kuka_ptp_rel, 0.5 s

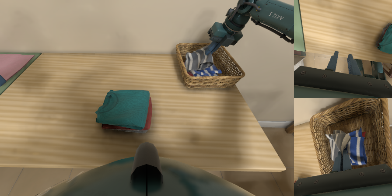R joints 94 34 -94 49 -77 73 -168, 668 -276 109, 27 24 -93, 7 -97 -23, 3. L joints 122 77 -99 113 -74 109 -148, 360 371 213, -1 1 -100, -9 -100 -1, 28. Torso joints 303. Base. Head 0 48. Camera 108 0 429, 67 0 -74, 0 -100 0

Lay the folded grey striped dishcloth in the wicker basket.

R: PTP_REL {A1 -1.70, A2 0.74, A3 -1.16, A4 -1.39, A5 -1.49, A6 -1.42, A7 1.52}
R: GRIP(0.0)
